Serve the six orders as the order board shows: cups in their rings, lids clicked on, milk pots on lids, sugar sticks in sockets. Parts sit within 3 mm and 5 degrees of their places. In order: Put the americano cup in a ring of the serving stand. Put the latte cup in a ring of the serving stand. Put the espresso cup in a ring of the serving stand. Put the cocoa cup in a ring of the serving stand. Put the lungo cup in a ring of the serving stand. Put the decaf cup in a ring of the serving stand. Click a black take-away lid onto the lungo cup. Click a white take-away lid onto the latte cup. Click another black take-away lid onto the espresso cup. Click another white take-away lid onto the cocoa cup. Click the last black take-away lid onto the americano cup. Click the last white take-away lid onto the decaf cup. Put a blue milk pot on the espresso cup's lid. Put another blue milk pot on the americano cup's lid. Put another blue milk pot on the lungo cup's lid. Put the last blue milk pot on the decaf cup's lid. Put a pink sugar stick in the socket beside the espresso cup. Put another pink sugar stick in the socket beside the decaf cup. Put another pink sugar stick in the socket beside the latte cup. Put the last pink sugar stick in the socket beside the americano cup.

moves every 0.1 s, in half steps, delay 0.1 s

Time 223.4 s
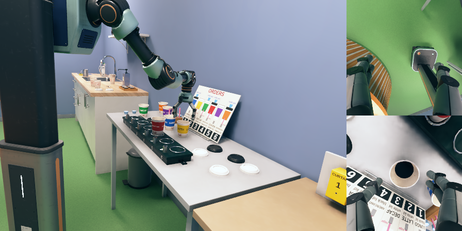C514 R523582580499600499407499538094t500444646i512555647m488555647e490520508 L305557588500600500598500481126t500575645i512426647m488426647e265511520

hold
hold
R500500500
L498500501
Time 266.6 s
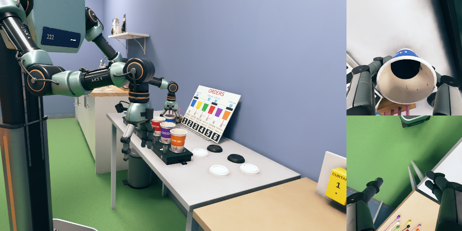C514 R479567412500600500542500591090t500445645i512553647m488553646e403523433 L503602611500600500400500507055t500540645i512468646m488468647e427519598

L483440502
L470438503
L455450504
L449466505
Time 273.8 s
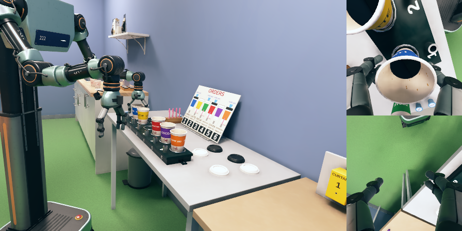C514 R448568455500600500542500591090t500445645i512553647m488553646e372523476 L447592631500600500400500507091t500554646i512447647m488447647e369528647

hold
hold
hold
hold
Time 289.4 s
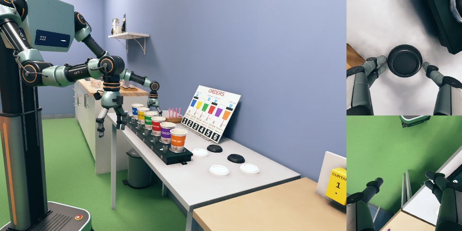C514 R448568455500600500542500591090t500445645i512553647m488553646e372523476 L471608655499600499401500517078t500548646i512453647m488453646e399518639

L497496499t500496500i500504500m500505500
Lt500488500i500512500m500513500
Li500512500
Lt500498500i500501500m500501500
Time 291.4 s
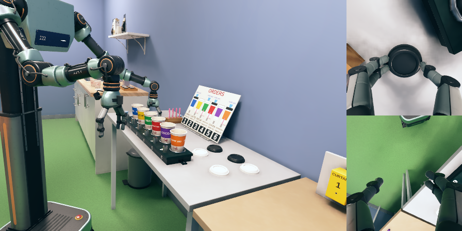C514 R448567455500600500542500591090t500445645i512553647m488553646e372523476 L471608655500600500401500517065t500541645i512460647m488460646e399518639

hold
hold
L497494499
L497492499
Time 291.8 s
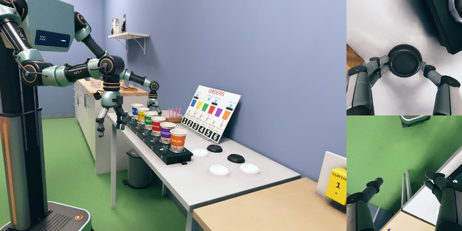C514 R448567455500600500542500591090t500445645i512553647m488553646e372523476 L470608655500600500401500517065t500541645i512460647m488460646e398519639

L497490499
L497490499
L497492499
hold
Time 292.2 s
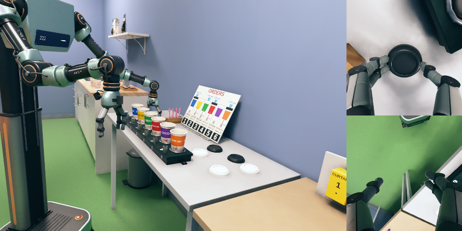C514 R448567455500600500542500591090t500445645i512553647m488553646e372523476 L470606655500600500401500517065t500541645i512460647m488460646e398519640

hold
hold
hold
L497484499
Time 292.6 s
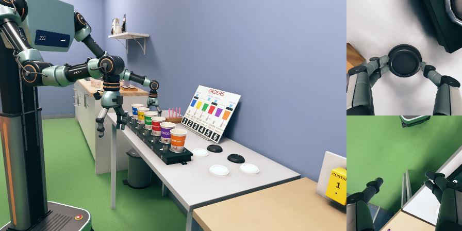C514 R448567455500600500542500591090t500445645i512553647m488553646e372523476 L470606655500600500401500517065t500541645i512460647m488460646e397519640

L497468499
L496446500
L495428498
L493408495
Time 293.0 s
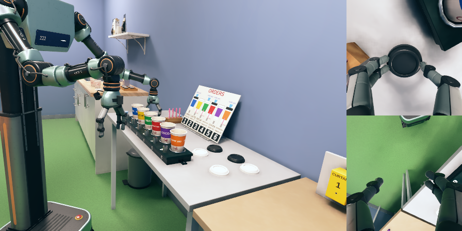C514 R448568455500600500542500591090t500445645i512553647m488553646e372523476 L470601655500600500401500517065t500541645i512460647m488460646e395519642

L488398493
L481396487
L476398483
L467410474
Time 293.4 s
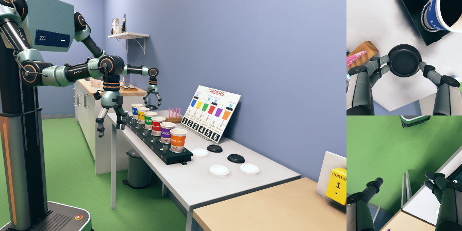C514 R448567455500600500542500591090t500445645i512553647m488553646e372523476 L469581653500600500401500517063t500540645i512461647m488461646e388517652

L458428467
L447454459
L439478452
L435496447
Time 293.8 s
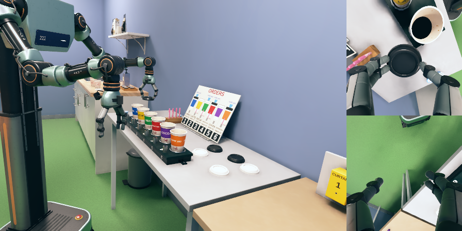C514 R448567455500600500542500591090t500445645i512553647m488553646e372523476 L462567648500600500401500517063t500541645i512461647m488461646e382513660

L435504449
L450510460
L468514475
L483510488
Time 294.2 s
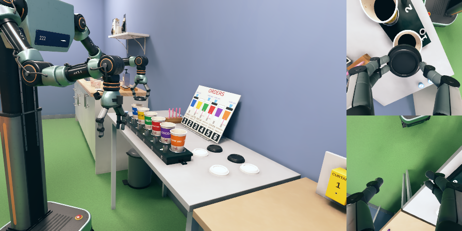C514 R448567455500600500542500591090t500445645i512553647m488553646e372523476 L449567637500600500401500517063t500541645i512461647m488461646e374514664

hold
hold
hold
L497502479
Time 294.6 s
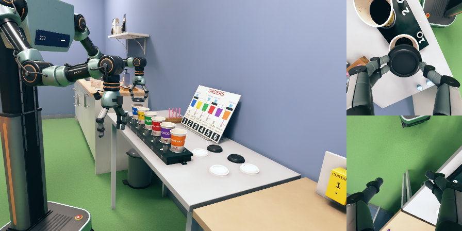C514 R448568455500600500542500591090t500445645i512553647m488553646e372523476 L447568636500600500401500517063t500541645i512461647m488461646e372515663

L495508462
L495516467
L495520485502500499500
L496516495
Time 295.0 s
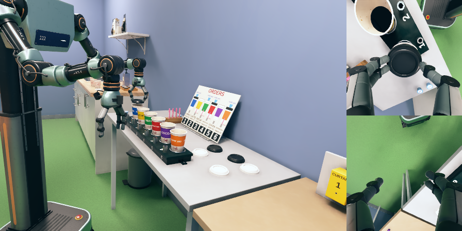C514 R448567455500600500542500591090t500445645i512553647m488553646e372523476 L447570631500600499401500517063t500541645i512461647m488461646e372520658

hold
hold
hold
L497504499
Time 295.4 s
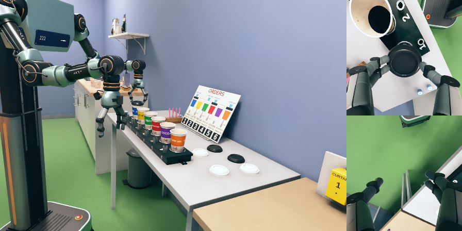C514 R448567455500600500542500591090t500445645i512553647m488553646e372523476 L446573630500600500401500517063t500541645i512461647m488461646e371521656

L497512499
L497516499
L497518499
L496524502
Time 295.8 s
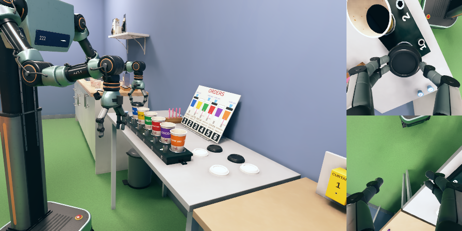C514 R448568455500600500542500591090t500445645i512553647m488553646e372523476 L446575630500600500401500517063t500541645i512461647m488461646e371522655

L496530500
L496528500
L496528502499500503500
hold
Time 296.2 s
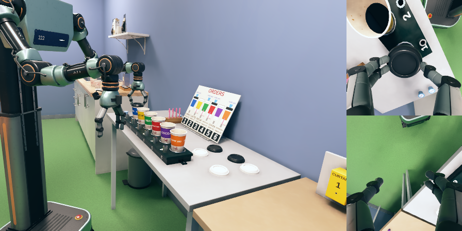C514 R447567455500600500542500591090t500445645i512553647m488553646e372522476 L447576630502600501401502517064t500541645i512461646m488461646e370523654

hold
hold
hold
L495516503
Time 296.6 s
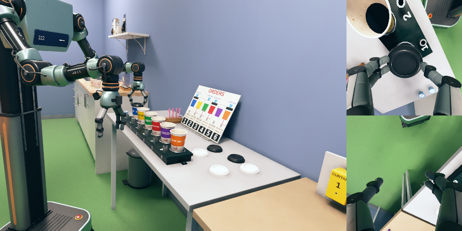C514 R447568455500600500542500591090t500445645i512553647m488553646e372522476 L447577630502600500401502517064t500542645i512461645m488461645e371523654

L495504503
L496498502
L496492500
hold
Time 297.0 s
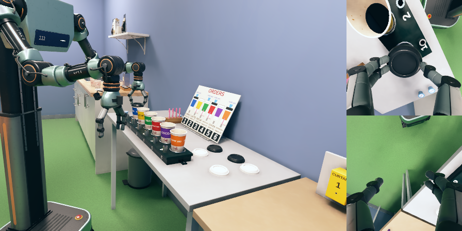C514 R448568455500600500542500591090t500445645i512553647m488553646e372522476 L447576630501600500401501517063t500541645i512461646m488461646e371523655

L495494498
L495498498
L497500499
hold
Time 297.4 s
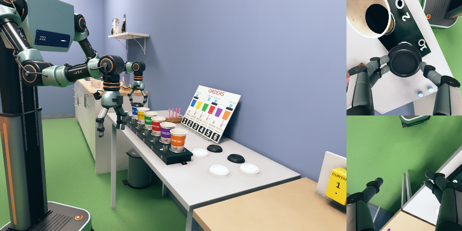C514 R448567455500600500542500591090t500445645i512553647m488553646e372523476 L446576630500600500401500517063t500541645i512461646m488461646e370522655

Lt500493500i500506500m500506500
Lt500498500i500502500m500502500
L497500499t500501500i500499500m500499500
Lt500502500i500497500m500497500
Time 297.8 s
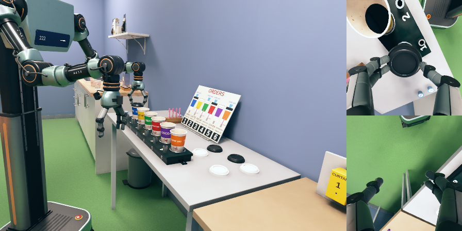C514 R448567455500600500542500591090t500445645i512553647m488553646e372523476 L446576630500600500401500517063t500541645i512461646m488461646e370522655

Lt500503500i500496500m500496500
Lt500504500i500495500m500495500
Lt500504500i500495500m500495500
hold
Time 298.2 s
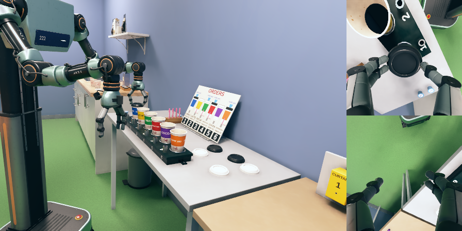C514 R448567455500600500542500591090t500445645i512553647m488553646e372523476 L446576630500600500401500517070t500544645i512458646m488457646e370523655

hold
hold
hold
hold
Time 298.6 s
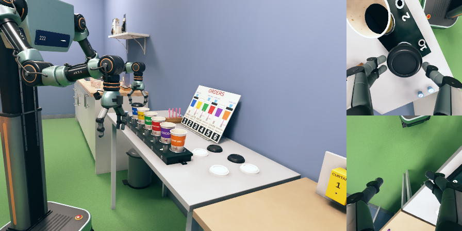C514 R448567455500600500542500591090t500445645i512553647m488553646e372523476 L446576630500600500401500517076t500547645i512454646m488454646e370523655

L497482499t500501500i500499500m500499500
L497466499
L498456501
L498460501
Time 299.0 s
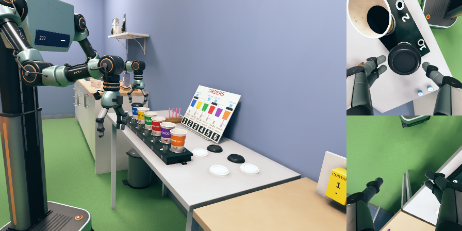C514 R448567455500600500542500591090t500445645i512553647m488553646e372523476 L446573630500600500401500517077t500548645i512454646m488454646e371521656

L497472499
hold
hold
hold
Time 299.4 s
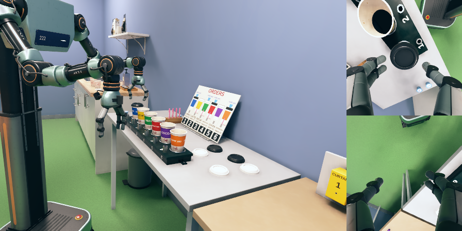C514 R448567455500600500542500591090t500445645i512553647m488553646e372523476 L446568630500600500401500517077t500548645i512454646m488454646e372519659

hold
hold
B503499499
B509497498
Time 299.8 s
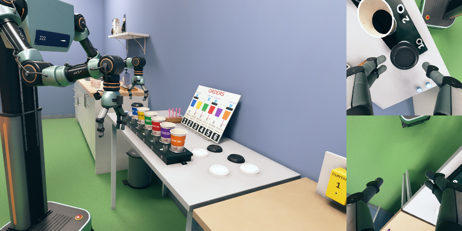C514 R448567455500600500542500591090t500445645i512553647m488553646e372523476 L446568630500600500401500517077t500548645i512454646m488454646e372519659

B517494497
B523491496
B530488495
B536485493
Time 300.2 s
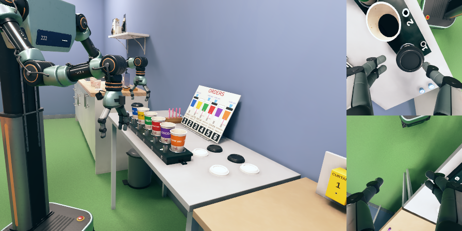C514 R452567451500600500542500591090t500445645i512553647m488553646e377522472 L452568626500600500402500518077t500548645i512454646m488454646e379519654

B542483492
B547481491
B552479491
B555478490
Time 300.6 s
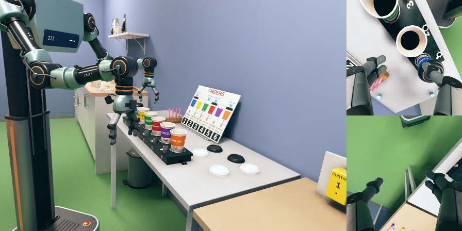C514 R465567437500600500544500590090t500445645i512553647m488553646e390522460 L468568612500600500402500520077t500548645i512454646m488454646e395519642

B559477489
B563475488
B565474487
B566474487
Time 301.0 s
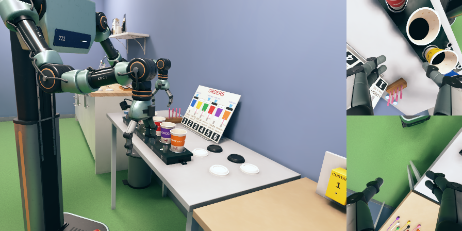C514 R482567418500600500547500588090t500445645i512553647m488553646e408522442 L491568593500600500403500523077t500548645i512454646m488454646e419519625

B568473487
B569472488
B567473488
B567473487
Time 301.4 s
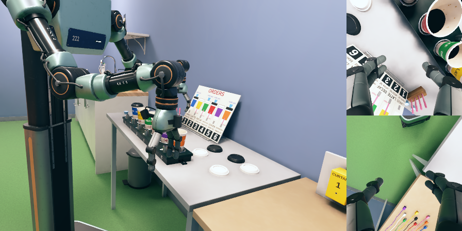C514 R501568394500600500550500586090t500445645i512553647m488553646e427523422 L517568569500600500404500526077t500548645i512454646m488454646e445519604

B563475488
B562475488
B557477489
B554478490
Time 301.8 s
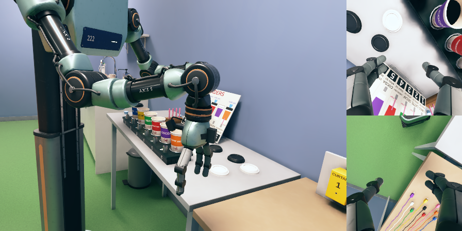C514 R519568371500600500553500585090t500445645i512553647m488553646e446523402 L541568545500600500405500530077t500548645i512454646m488454646e471519583

B549480491
B544482492
B539485492
B534487493
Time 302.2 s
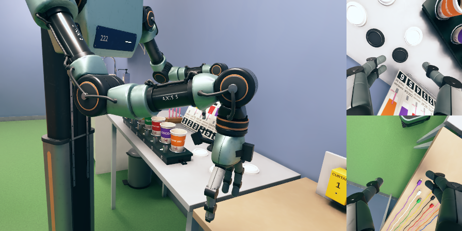C514 R532568352500600500556500583090t500445645i512553647m488553646e460523385 L558568525500600500405500532077t500548645i512454646m488454646e490519566

B526490495
B520492497
B514495498
B507497498
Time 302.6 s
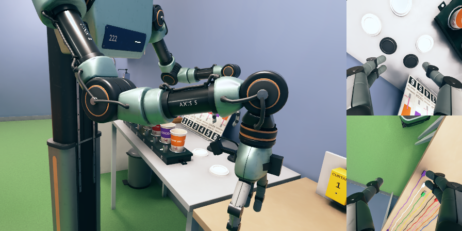C514 R539568342500600500557500582090t500445645i512553647m488553646e468523376 L568568515500600500406500534077t500548645i512454646m488454646e500519556

hold
hold
hold
hold
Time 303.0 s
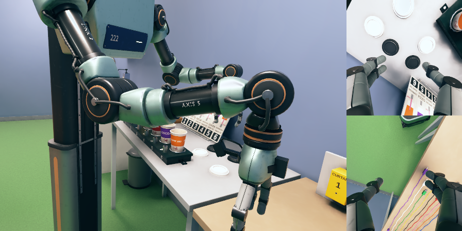C514 R540568340500600500557500582090t500445645i512553647m488553646e469523374 L570568513500600500406500534077t500548645i512454646m488454646e502519554

hold
hold
hold
hold
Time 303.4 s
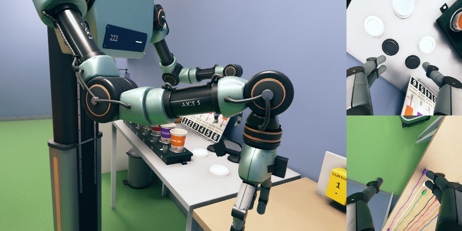C514 R540568340500600500557500582090t500445645i512553647m488553646e469522374 L570568513500600500406500534077t500548645i512454646m488454646e502519554

hold
hold
L518488477500508500500
L541480451500518500500
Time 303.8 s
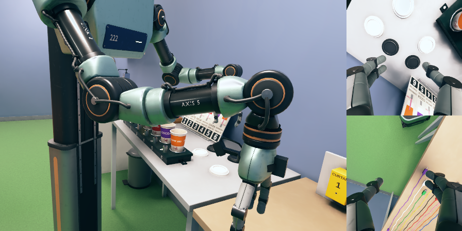C514 R540567340500600500557500582090t500445645i512553647m488553646e469523374 L569568513500600500406500534077t500548645i512454646m488454646e502519554

L561480421500528500500
L569492411502532499500
L570512409502532499500
L567534415502532499500
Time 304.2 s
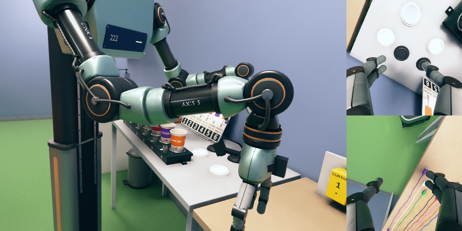C514 R540568340500600500557500582090t500445645i512553647m488553646e469523374 L581565499500600500413500550077t500548645i512454646m488454646e511527532

L552564432500526500500
L540590449499520498500
L525608470500512497500
L514614482500508497500
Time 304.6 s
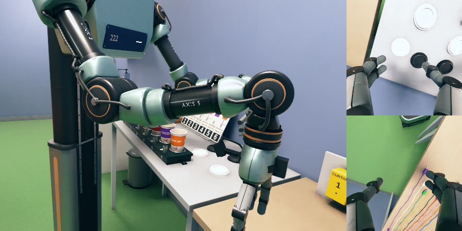C514 R540568340500600500557500582090t500445645i512553647m488553646e469523374 L593577484499600500424499565077t500548645i512454646m488454646e518527511

L506606491500504497500
L500584497
L497550502
L498518504
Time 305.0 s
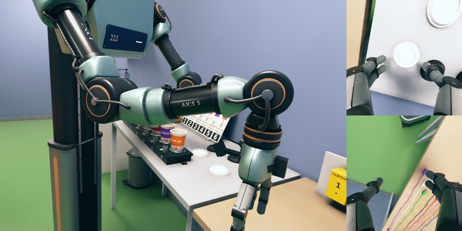C514 R540568340500600500557500582090t500445645i512553647m488553646e469523374 L595598481499600500427499568077t500548645i512454646m488454646e520525504

hold
hold
hold
hold
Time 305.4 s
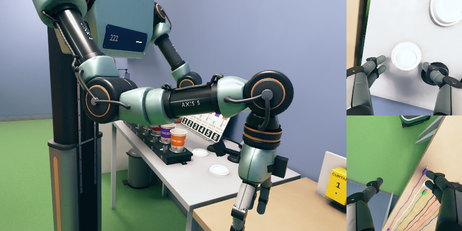C514 R540567340500600500557500582090t500445645i512553647m488553646e469523374 L595601482500600500427500568077t500548645i512454646m488454646e520525504

L500498500
hold
hold
hold
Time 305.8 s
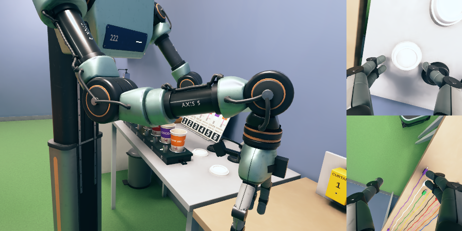C514 R540568340500600500557500582090t500445645i512553647m488553646e469523374 L596601482500600500427500568077t500548645i512454646m488454646e521525504

L492512503
L486526505
L486532505
L494526502
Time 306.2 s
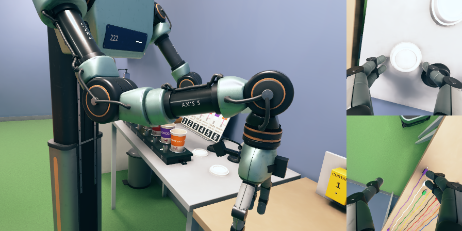C514 R540567340500600500557500582090t500445645i512553647m488553646e469523374 L595604482500600500427500568077t500548645i512454646m488454646e520525504

L497516502
hold
hold
Lt500496500i500505500m500505500
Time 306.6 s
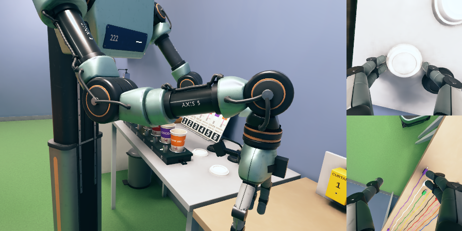C514 R540568340500600500557500582090t500445645i512553647m488553646e469523374 L594608482500600500427500568077t500548645i512454646m488454646e521525503

L497498500t500488500i500512500m500513500
Li500512500
Lt500498500i500501500m500501500
Lt500497500i500501500m500501500
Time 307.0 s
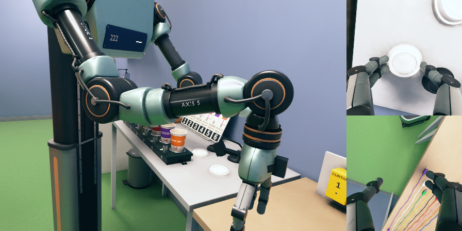C514 R540567340500600500557500582090t500445645i512553647m488553646e469523374 L594608482500600500427500568065t500542646i512460647m488460646e521525503

Lt500494499i500503500m500503500
Lt500495500
Lt500494500i500505500m500505500
Lm500506500
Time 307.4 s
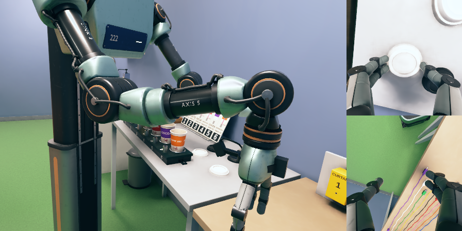C514 R540568340500600500557500582090t500445645i512553647m488553646e469523374 L594608482500600500427500568065t500542646i512460647m488460646e521525503

hold
Lt500494499
hold
L498498501t500492499i500506499m500507499
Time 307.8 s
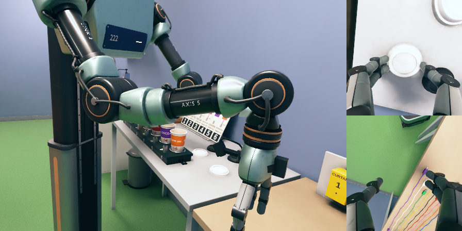C514 R540568340500600500557500582090t500445645i512553647m488553646e469523374 L594608482500600500427500568065t500542646i512460647m488460647e521525503

Lt500491499i500507499m500508499
hold
L498496501
L498486501
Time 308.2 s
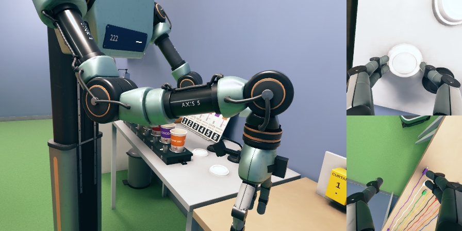C514 R540568340500600500557500582090t500445645i512553647m488553646e469523374 L594608482500600500427500568065t500542645i512460647m488460647e521525503

L497472502
L496452501
L497434502500502500500
L498414504500506500500
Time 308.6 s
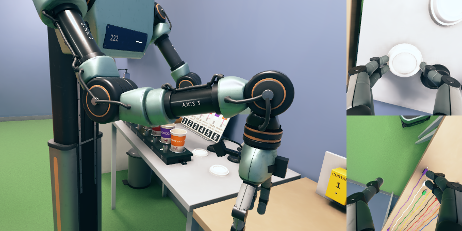C514 R540568340500600500557500582090t500445645i512553647m488553646e469523374 L594603482500600500427500568064t500542645i512460647m488460647e519526505

L497400507500508500500
L494394509500514500500
L493398515500522500500
L494410522500532500500
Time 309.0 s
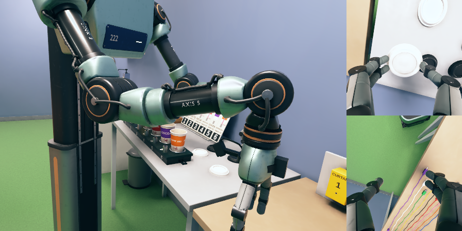C514 R540568340500600500557500582090t500445645i512553647m488553646e469523374 L594584483501600500431501572064t500542645i512460647m488460647e517527509

L492432526500540503500
L492456526500540503500
L492478523501534502500
L493492515500520500500
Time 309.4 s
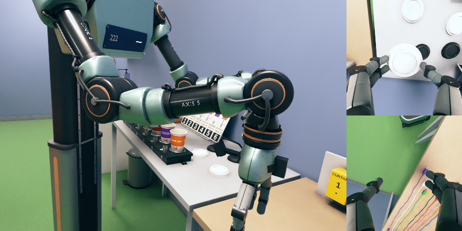C514 R540567340500600500557500582090t500445645i512553647m488553646e469523374 L593569488500600500451501587064t500542645i512460647m488460647e519526515

hold
L497498500500500500500
hold
hold
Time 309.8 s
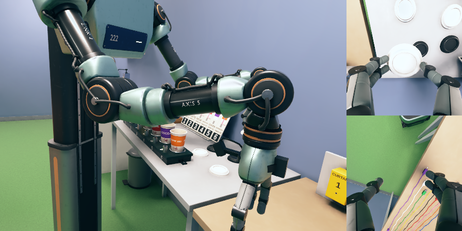C514 R540567340500600500557500582090t500445645i512553647m488553646e469523374 L592569490500600500459500591064t500542645i512460647m488460647e518526517

B499499507
B498498519
B497496533
B497494545
